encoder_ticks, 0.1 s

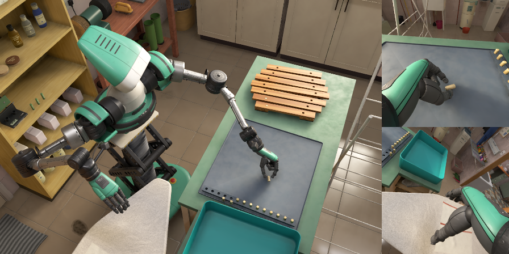R joints 106 110 -67 130 -85 82 -158, 346 -398 271, 0 0 -100, 100 0 0, 96, tips 15 -12 123, 21 106 124, 4 106 125, -12 107 122, -28 104 102. L joints 76 36 -81 70 43 -42 98, 718 169 24, 31 -50 -81, -82 -57 4, 9, tips 15 -30 125, 16 -63 125, 6 -44 74, -10 -40 66, -22 -39 60. Torso joints 265. Base. Camera 1015 -687 1449, -42 48 -77, 79 60 -6
3253,3298,1281,3527,1080,2982,246,96,15,-12,123,21,106,124,4,106,125,-12,107,122,-28,104,102,2909,2462,1130,2846,2539,1565,3158,9,15,-30,125,16,-63,125,6,-44,74,-10,-40,66,-22,-39,60,265,0,0,2048

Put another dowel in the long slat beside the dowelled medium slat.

3253,3297,1281,3526,1080,2982,246,96,15,-12,123,21,106,124,4,106,125,-13,107,122,-28,104,102,2902,2457,1130,2837,2531,1572,3161,9,15,-30,125,15,-64,125,6,-44,75,-10,-40,66,-21,-39,60,265,0,0,2048
